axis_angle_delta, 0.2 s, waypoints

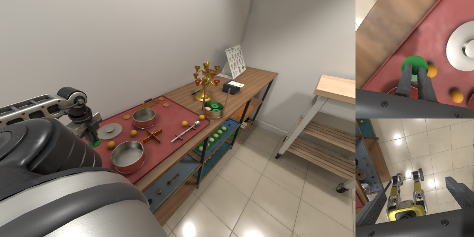R 370 -163 1253, 0 0 -100, 0 -100 0, 110. L 114 582 900, -4 8 -100, 87 49 0, 12. Base. Head 45 38. Camera 101 61 1312, 56 56 -62, 71 -71 0

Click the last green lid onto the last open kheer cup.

right position: 0.0 0.0 0.0
left position: 0.0 0.0 0.1; rotation: 0.63 -0.21 -0.75 0.1; gripper: 0.7
base: 0.1 0.0 0.0
head: -0.1 0.0
